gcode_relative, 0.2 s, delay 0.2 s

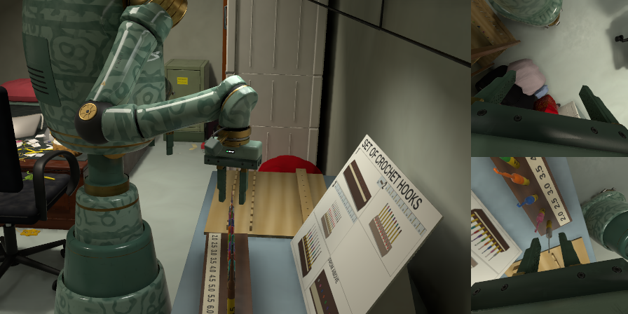R 46 -516 140, 0 1 -100, -60 80 0, 32. L 300 211 20, 0 0 -100, 0 100 0, 110. Base. Camera -597 -1326 566, 59 74 -31, 78 -62 2

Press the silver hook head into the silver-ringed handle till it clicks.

T1 G91 G1 X9.8 Y6.2 Z38.6 A0.0 B0.0 C0.0 S49.8
